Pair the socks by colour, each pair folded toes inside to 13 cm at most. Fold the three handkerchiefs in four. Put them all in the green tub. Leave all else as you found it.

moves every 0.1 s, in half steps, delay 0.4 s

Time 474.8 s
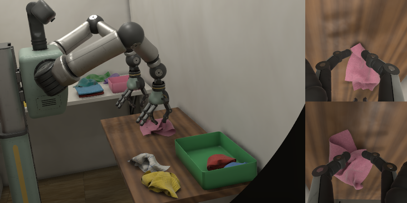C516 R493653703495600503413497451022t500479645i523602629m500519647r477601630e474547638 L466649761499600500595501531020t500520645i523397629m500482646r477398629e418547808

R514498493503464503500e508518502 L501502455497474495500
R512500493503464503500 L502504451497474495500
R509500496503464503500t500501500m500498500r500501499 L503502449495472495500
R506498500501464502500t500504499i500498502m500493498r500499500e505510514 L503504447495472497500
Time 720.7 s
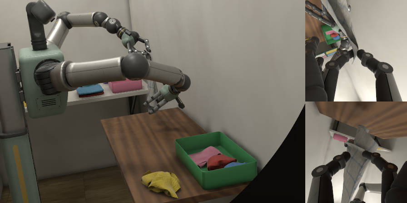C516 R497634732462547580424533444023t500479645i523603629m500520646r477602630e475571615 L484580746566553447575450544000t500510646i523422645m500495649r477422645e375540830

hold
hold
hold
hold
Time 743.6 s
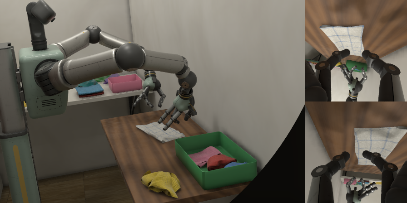C516 R516648693486589543416513447026t500477645i523602629m500521647r477602629e472559611 L486647758509579439595512530025t500522645i523398629m500479647r477399631e409560823

R475476510491468485500t500498500m500502500e501484519 L431464513505502497500t500502500m500499500e436502533
R474478512493470486500e502490517 L426464514505502497500t500500499e433498528
R472480513493470488500t500498500m500502500e501486519 L425466511503502495500t500501500m500498500e427496526
R472482513493470488500e498480522 L421470510503500497500m500499500e425500526
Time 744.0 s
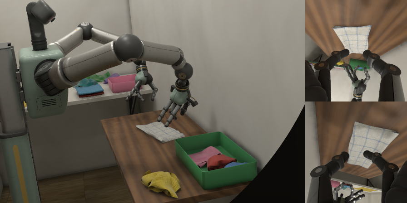C516 R512644695486592536432517429030t500475645i523602629m500523647r477602629e471553615 L476640762512580441595508530028t500524645i523398629m500478647r477399631e397557830

R469486515493470488500t500498500e498476524 L419472510503500497500t500502500m500498499e422506521
R469490517495474488500m500501500e496478522 L419474510503502497500t500501500m500499500e423512517
R471492517495476488500m500501500 L421476508t500502500m500499500
R473492516496478491500t500499500 L426478508502500499500m500499500
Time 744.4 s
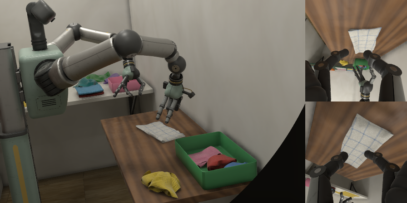C516 R507640697488595528452519415034t500474645i523602629m500525647r477602629e471549618 L460633765515581443595504530030t500524645i523398629m500477647r477399631e380557836

R476494514496480493500t500499500m500501500 L434480506502500499500
R478496513498484493500 L446484502502502499500
R486498507499490496500 L467490500
L488496499
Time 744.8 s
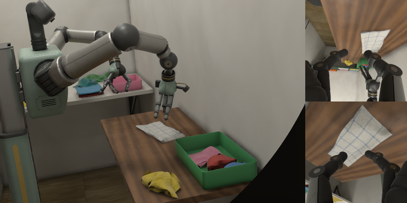C516 R501638701492597522470519406036t500472645i523602629m500526647r477602629e470544622 L443628767517582445595501530032t500526645i523398629m500476647r477399631e362561840

R501500498
hold
hold
hold
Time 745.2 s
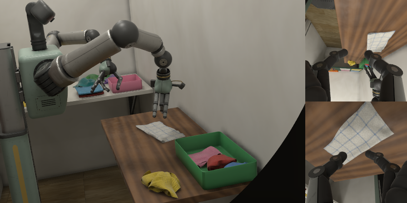C516 R498638703493598520478518404037t500472645i523602629m500527647r477602629e469543624 L436626768517582445596500529033t500526645i523398629m500475647r477399631e355565841

R497498497
L499498496
hold
hold
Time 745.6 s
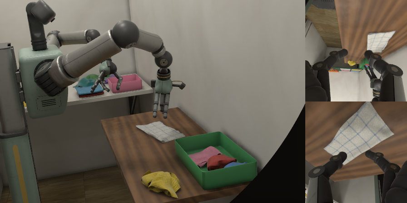C516 R498638703493598520478518404037t500472645i523602629m500527647r477602629e470543624 L436626768517582445596500529033t500526645i523398629m500475647r477399631e355565841

hold
R495502505499494498500
R491508512497486497500
R489514518497480497500
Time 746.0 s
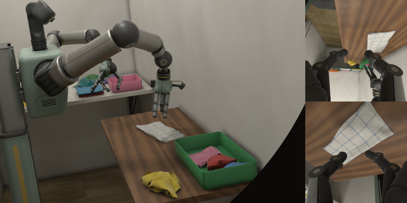C516 R498638703493598520478518404037t500472645i523602629m500527647r477602629e470543624 L436626768517582445596500529033t500526645i523398629m500475647r477399631e355565841

R489516520495478495500
R488518522495476495500
R488520524495472495500
R488522522495468495500
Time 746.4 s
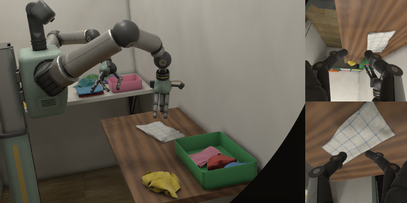C516 R497640705493598517487516402037t500472645i523602629m500527647r477602629e470543628 L436626768517582445596500529033t500526645i523398629m500475647r477399631e355565841

R486522521493466494500
R487524519494466492500
R489526518494466492500
R493526513493468494500
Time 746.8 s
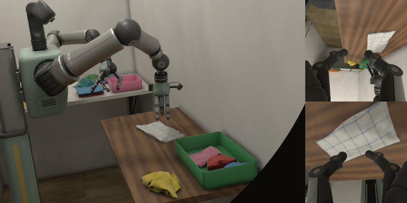C516 R494644710494599512508513401037t500472645i523602629m500527647r477602629e471543637 L436626768517582445596500529033t500526645i523398629m500475647r477399631e355565841

R494526509495472495500
R495526505497480495500e509522521 L499498498
R495526503499488498500e513528514
R496526501498494499500e509524513
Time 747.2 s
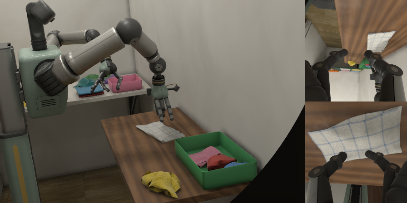C516 R492650714496600505533506406037t500472645i523602629m500527647r477602629e472543647 L436626768517582445596500529033t500526645i523398629m500475647r477399631e355565841

R496524501498494499500
R498522501499494498500
R498518501
R496516499500496500500
